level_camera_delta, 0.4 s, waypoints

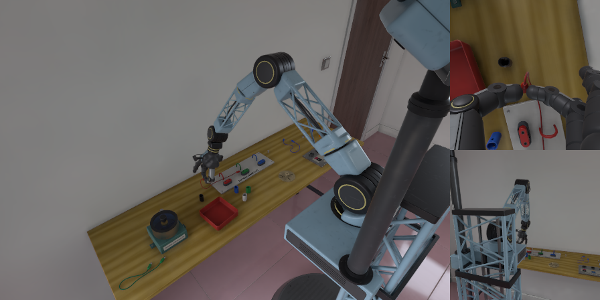R -154 956 1057, -30 94 -15, -38 3 92, 4, tips 0 -15 158, 30 94 177, 0 12 161, -30 94 177. Base. Camera 1051, -3 59 81, 100 5 0

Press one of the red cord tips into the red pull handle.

R536505515488495525496t500513492i500500500m500479486r500500500 B500500500
